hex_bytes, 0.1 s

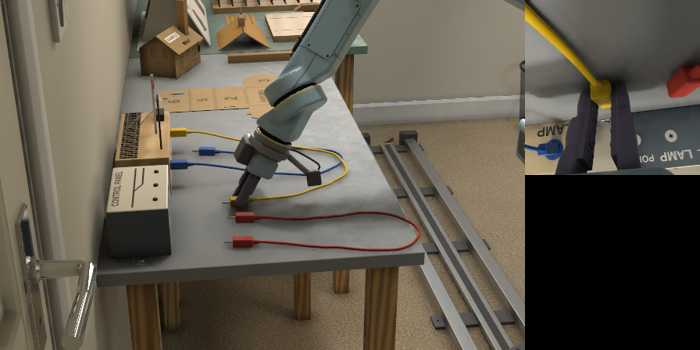R -50 635 1297, -47 88 -10, 20 0 -98, 13. Camera 651, -1 42 91, 100 2 0

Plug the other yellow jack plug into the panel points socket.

7BB8037B980580080BFFF
